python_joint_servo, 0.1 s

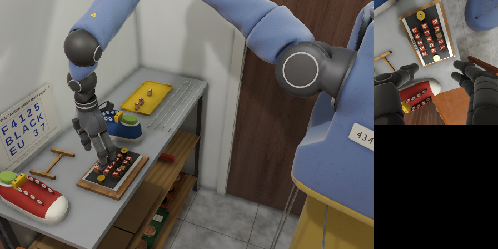R joints 18 117 -39 121 -61 12 29, 410 -716 971, 0 0 -100, 14 99 0, 80, tips 0 -52 177, 15 51 178, -15 50 178. Torso joints 686. Base. Camera 856 -39 1670, -64 -47 -60, -61 80 2
arm.servo_j([0.318, 2.045, -0.682, 2.112, -1.065, 0.214, 0.507])
arm.gripper.move(0.080)
arm.move_thumb(0.000, -0.052, 0.177)
arm.move_index(0.015, 0.051, 0.178)
arm.move_middle(-0.015, 0.050, 0.178)
torso.move(0.686)
base.move(0.000, 0.000, 0.000)

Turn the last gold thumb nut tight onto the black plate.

finish()
